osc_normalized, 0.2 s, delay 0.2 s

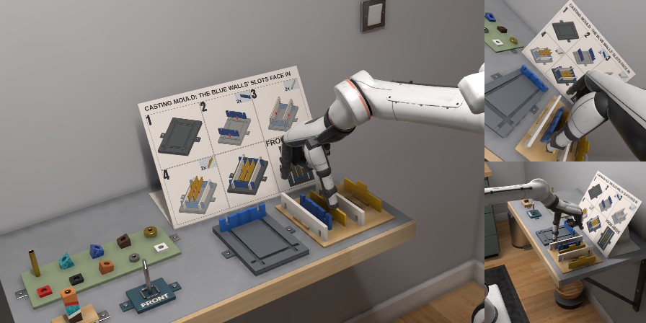R 546 91 98, 8 -6 -100, 98 16 7, 92, tips 21 -13 176, 21 140 179, 9 62 105, -14 57 93, -30 55 84. Camera -462 752 803, 79 -40 -47, -48 -87 -8

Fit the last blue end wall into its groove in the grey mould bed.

[-0.010, -0.028, -0.081, 0.030, 0.026, -0.069, -0.36, 0.000, 0.000, 0.000, 0.000, 0.000, 0.000, 0.000, 0.000, 0.000, 0.000, 0.000, 0.000, 0.000, 0.000, 0.000]
